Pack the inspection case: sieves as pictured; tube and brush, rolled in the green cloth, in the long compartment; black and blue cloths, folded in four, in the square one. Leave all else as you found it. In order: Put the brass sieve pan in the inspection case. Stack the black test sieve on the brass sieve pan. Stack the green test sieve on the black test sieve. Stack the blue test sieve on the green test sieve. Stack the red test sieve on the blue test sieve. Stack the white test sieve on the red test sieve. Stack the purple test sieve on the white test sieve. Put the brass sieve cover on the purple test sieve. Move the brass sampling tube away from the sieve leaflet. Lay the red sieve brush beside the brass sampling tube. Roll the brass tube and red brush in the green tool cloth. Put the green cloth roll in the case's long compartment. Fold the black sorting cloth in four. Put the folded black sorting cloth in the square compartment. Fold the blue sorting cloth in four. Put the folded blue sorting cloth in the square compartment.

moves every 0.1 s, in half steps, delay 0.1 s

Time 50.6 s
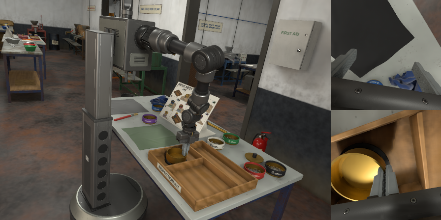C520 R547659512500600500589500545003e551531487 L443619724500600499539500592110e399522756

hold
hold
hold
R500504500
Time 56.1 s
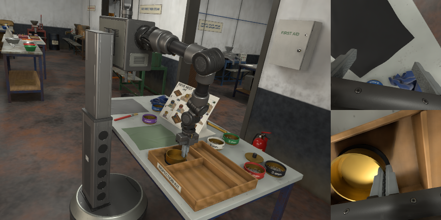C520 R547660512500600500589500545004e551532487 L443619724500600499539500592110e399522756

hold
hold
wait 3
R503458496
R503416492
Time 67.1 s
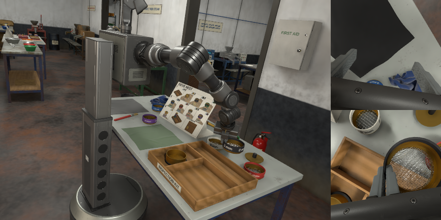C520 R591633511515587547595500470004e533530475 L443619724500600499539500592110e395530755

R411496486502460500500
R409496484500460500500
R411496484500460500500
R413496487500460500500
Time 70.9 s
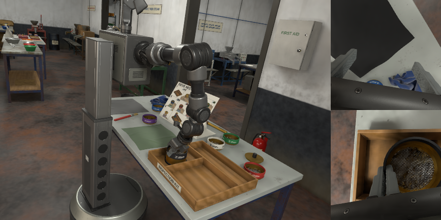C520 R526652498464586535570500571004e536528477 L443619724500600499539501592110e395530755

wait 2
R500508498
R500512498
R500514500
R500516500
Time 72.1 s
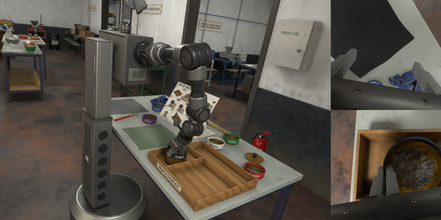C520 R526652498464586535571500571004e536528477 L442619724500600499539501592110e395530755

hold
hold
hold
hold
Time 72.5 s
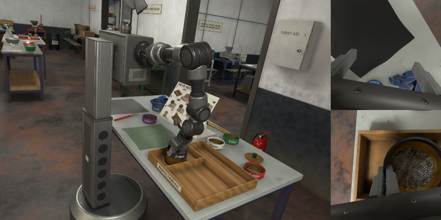C520 R526651498464587535571500571004e536527477 L442619724500600499539500592110e395530755

R500498498
R500502498 L500500500
R500506500
R500508500
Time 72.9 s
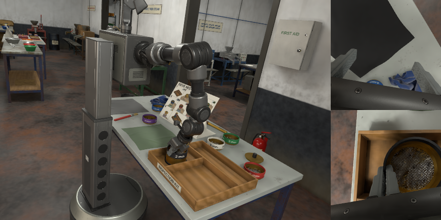C520 R526651498464586535570500571004e536527477 L443619724500600499539500592110e395530755

R500504500
hold
hold
R500502500500500500522
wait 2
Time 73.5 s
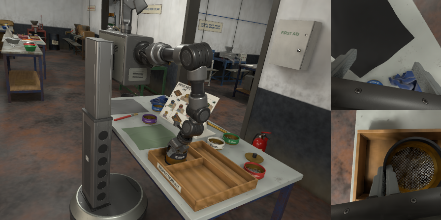C520 R526652498464587535571500571004e536528477 L443619724500600499539500592110e395530755

hold
hold
hold
hold
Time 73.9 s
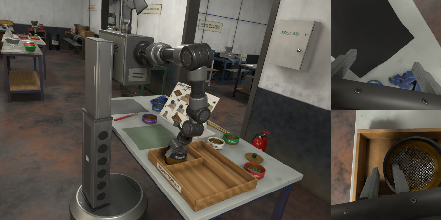C520 R526652498464587535571500571026e537528477 L443619724500600499539500592110e395530755

hold
R502480498
R505458495
R507430491e463442493
R511416493
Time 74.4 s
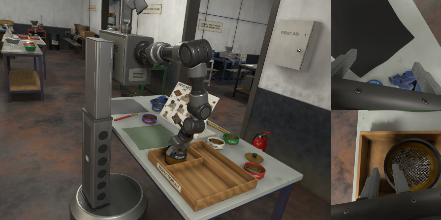C520 R527647497465587535571500571026e535524477 L443619724500600500539500592110e395530755

R524412499500502500500
R539426509500506500500
R562450522498516500500
R580472535496526499500
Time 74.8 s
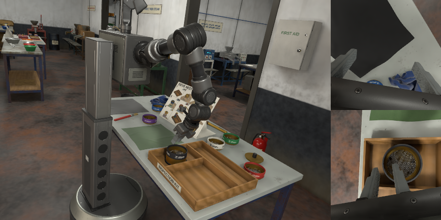C520 R532631498466587536572500569026e528512477 L442619724500600499539500592110e395530755

R595492545496532497500
R602502550496534497500
R606508554496534497500
R608508555496532497500
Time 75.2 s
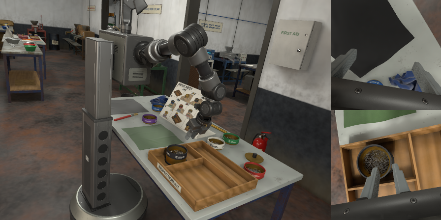C520 R553630508476589540587501550026e530515477 L442619724500600499539500592110e395530755

R608506555496532497500
R606506552496532497500
R606506554496534497500
R604508554496534497500
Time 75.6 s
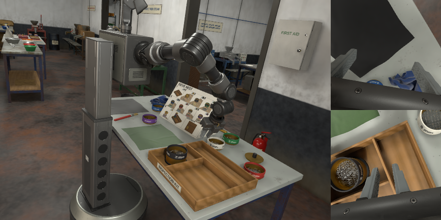C520 R571631517485590541595501532026e535521478 L443619724500600499539500592110e395530755

R604510556496534497500
R599512557496532497500
R595514563494532497500
R590514566494530497500
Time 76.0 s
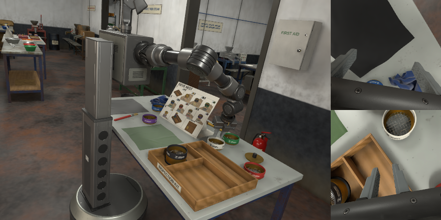C520 R591633528495591541599501510026e543532481 L443619724500600499539500592110e395530755

R587516572496530499500
R583518573496528499500
R579522577496528499500
R576524581496528499500
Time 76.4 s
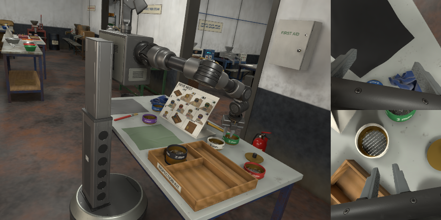C520 R608636542503592539600501491026e553545488 L443619724500600499539500592110e395530755

R576526585496528499500e555560570
R574526584496528499500e558550578
R576524585496528499500e555548586
R572524582496526499503
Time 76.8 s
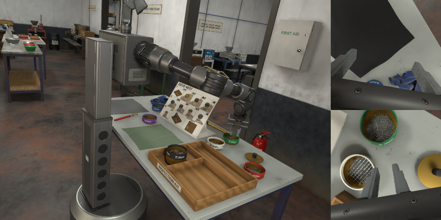C520 R625642560511593535595501470026e567559506 L443619724500600499539500592110e395530755

R563524573496524499500
R554520562496522499500
R542514548496518499500
R532510534498512500500
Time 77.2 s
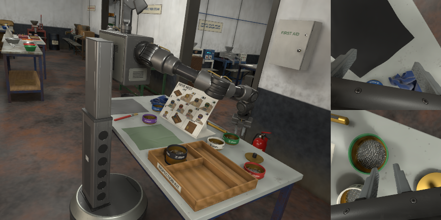C520 R635645572515594531590500457029e573565518 L443619724500600499539500592110e395530755

R518506518
hold
hold
hold
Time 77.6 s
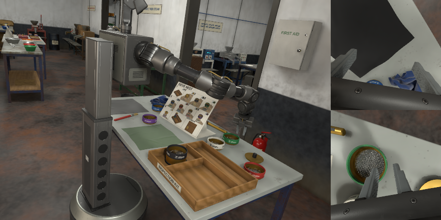C520 R638646575516594530589500454029e576566525 L443619724500600499539500592110e395530755

hold
R501510504
R503524508
R504542517
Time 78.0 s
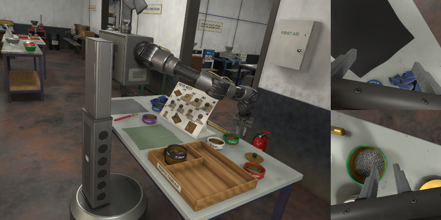C520 R638647575516594530589500454029e576566525 L442619724500600499539500592110e395530755

R505550521
R504554519
R504550515
R503538508
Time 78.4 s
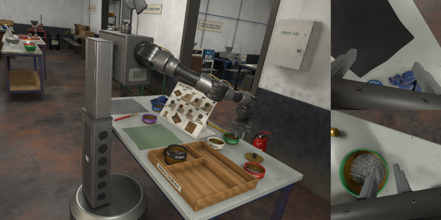C520 R639657579515594530589500454029e576571532 L443619724500600499539500592110e395530755

R501526504
R500514502
hold
hold
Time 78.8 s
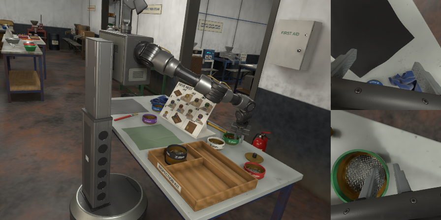C520 R639662580516594530589500454029e576574535 L443619724500600499539500592110e395530755

hold
R500498500498500500471
hold
R500500500500500500500
R500500500
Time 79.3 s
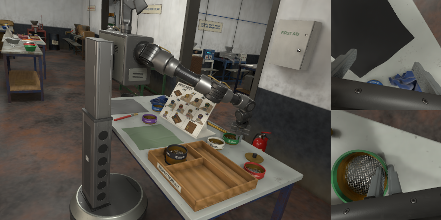C520 R639662580516594530589500454004e576574536 L443619724500600499539500592110e395530755

hold
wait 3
R501482496
R499460490
R501430480
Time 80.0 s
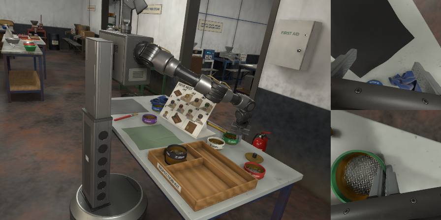C520 R640660580516594530589500454004e576573533 L443619724500600499539501592110e395530755

R495412473
R483408463500496500500
R466420455500492500500
R445440442500486500500
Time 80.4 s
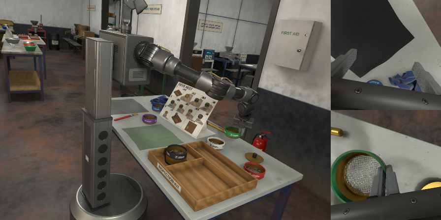C520 R638646575516594530589499454004e576567525 L443619724500600499539500592110e395530755

R430458434502480502500
R419470427502476502500e456452405
R415472426502474502500e449448409
R409474424500474502500
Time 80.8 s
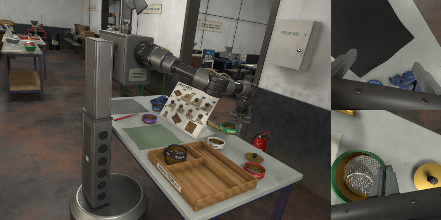C520 R626637563513594532594499465004e568559508 L443619724500600499539501592110e395530755

R407474423500474502500
R409476425500476502500
R409476425502474502500
R406480429502474502500
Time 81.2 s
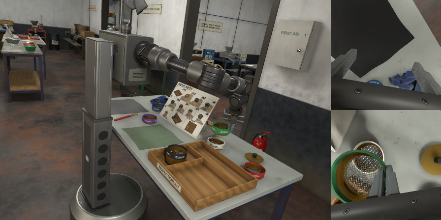C520 R607631547506594533598499483004e554544488 L443619724500600499539501592110e395530755

R406482431502476500500
R402484435500476500500
R401486437500476502500
R399488440500476502500e435438469
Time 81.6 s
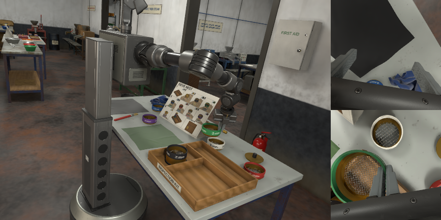C520 R589628534501594534600499499004e541530480 L443619724500600499539500592110e395530755

R399492442500476502500e437444474
R396492444500478500500
R396494444500478502500
R394494446502476502500
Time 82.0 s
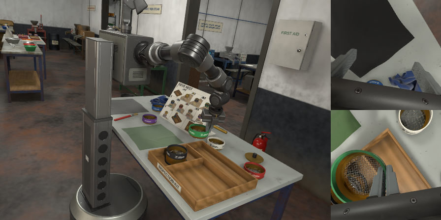C520 R569627522496594533599499515004e528518475 L443619724500600500539500592110e395530755

R398496448502476502500
R415508457500482500500
R440524468500488500500
R466534481
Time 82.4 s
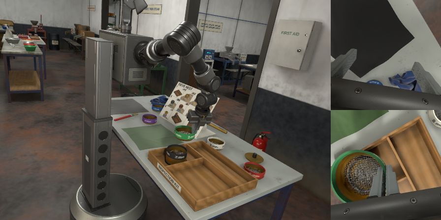C520 R552627514491594533596499527004e521512474 L442619724500600499539500592110e395530755

R483536490500498502500
R495524495
hold
hold
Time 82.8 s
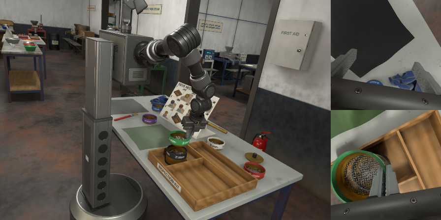C520 R547633511490594533595500530004e522515474 L443619724500600499539500592110e395530755

R500498502
hold
R500502500
R500508500
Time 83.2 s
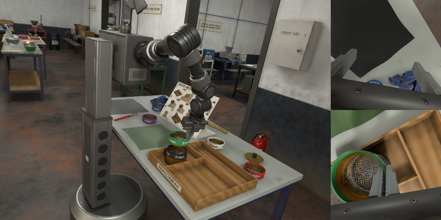C520 R547633511490594533596500530004e522515474 L442619724500600499539500592110e395530755

R498516500
R498522500e506522497
R498528500
R498532500
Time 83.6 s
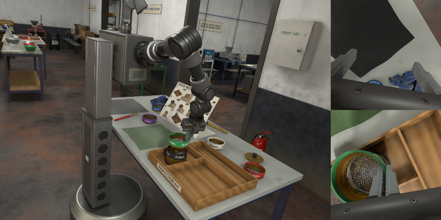C520 R547637511490594533596500530004e524518473 L443619724500600499539500592110e395530755

R498530498
R500528500
R500524500
R500520500
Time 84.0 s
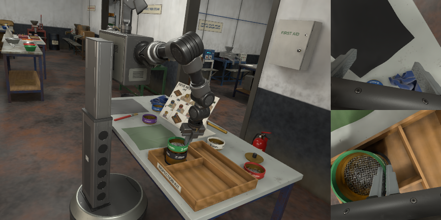C520 R547642511490594533596500530004e526521474 L443619724500600499539500592110e395530755

R498514500
R500510500
R498512500
hold
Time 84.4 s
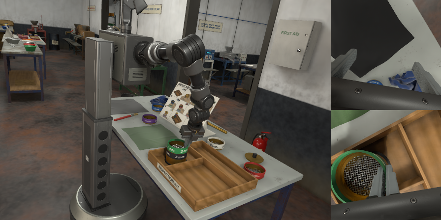C520 R547644511490594533595500530004e528523474 L442619724500600499539500592110e395530755

hold
R498508500500500500522
R498502500
hold
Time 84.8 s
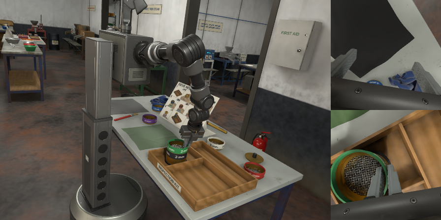C520 R547645511490594533595500530024e528523474 L442619724500600499539501592110e395530755

hold
hold
R500498500
hold
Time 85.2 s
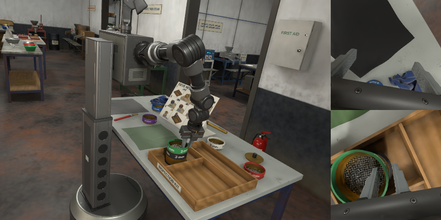C520 R547645511490594533595500530026e528523474 L442619724500600499539500592110e395530755

hold
hold
hold
hold
R500496500 L500496500
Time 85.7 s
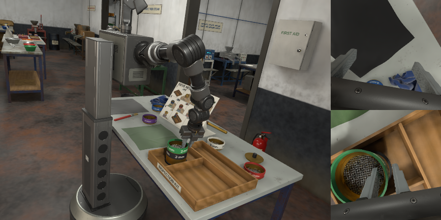C520 R547645511490594533595500530026e528523474 L443619724500600499539500592110e395530755

R500486500e500488500 L500486500e500486500
R500470500e500472500 L500472500e500470500
R500456500e500456500 L500456500e500456500
R500444500e496448499 L500444500e498448500
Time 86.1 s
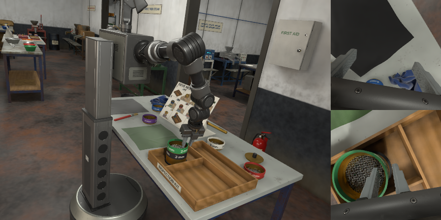C520 R547642511490594533595500530026e528520474 L443616724500600499539500592110e395527755

R498440500e494444499 L500440500e498446500
R500446500e498448500 L500446500e498448500
R500454500e502454500 L498454500e500452500
R500456500e502456500 L500456500e500454500
